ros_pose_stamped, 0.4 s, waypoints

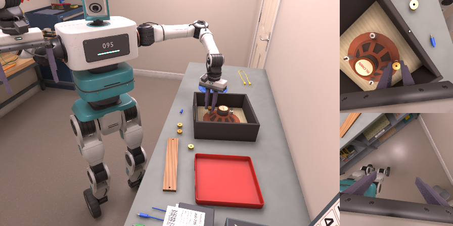R 297 -325 360, 0 0 -100, 0 -100 0, 128. L 389 418 54, 0 0 -100, -93 -37 0, 24. Base. Camera 1123 -366 717, -68 49 -55, 57 82 2
right_pose: {position: {x: 0.2973, y: -0.3253, z: 0.3602}, orientation: {x: -1.000, y: 0.001, z: 0.000, w: 0.000}}
right_gripper: {position: 0.1280}
left_pose: {position: {x: 0.3885, y: 0.4183, z: 0.0542}, orientation: {x: -0.829, y: 0.559, z: -0.001, w: 0.000}}
left_gripper: {position: 0.0243}
base: {forward: 0.0000, left: 0.0000, turn_left: 0.000}

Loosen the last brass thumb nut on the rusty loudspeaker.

right_pose: {position: {x: 0.2970, y: -0.3251, z: 0.3603}, orientation: {x: -1.000, y: 0.001, z: 0.000, w: 0.000}}
left_pose: {position: {x: 0.3886, y: 0.4184, z: 0.0543}, orientation: {x: -0.842, y: 0.540, z: 0.000, w: 0.000}}
left_gripper: {position: 0.0343}
base: {forward: -0.0003, left: 0.0000, turn_left: 0.000}
